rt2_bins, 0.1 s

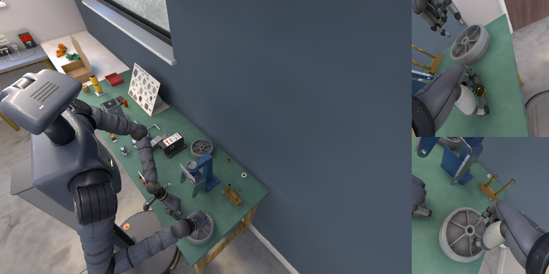R 359 -272 100, 0 0 -100, 95 30 0, 28, tips 15 17 125, 15 76 126, 6 44 74, -10 41 66, -22 39 60. L 281 -114 0, 0 0 -100, -58 81 0, 22, tips 16 -21 106, 16 -73 108, 6 -44 75, -10 -40 66, -21 -39 59. Base. Camera 235 -603 1178, 32 57 -76, 86 -50 -2

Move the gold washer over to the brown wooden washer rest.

0 128 128 128 128 128 128 182 128 128 128 128 128 128 128 128 128 128 128 128 128 128 128 128 128 126 128 128 128 196 128 128 128 128 128 128 128 128 128 128 128 128 128 128 128 128 128 128
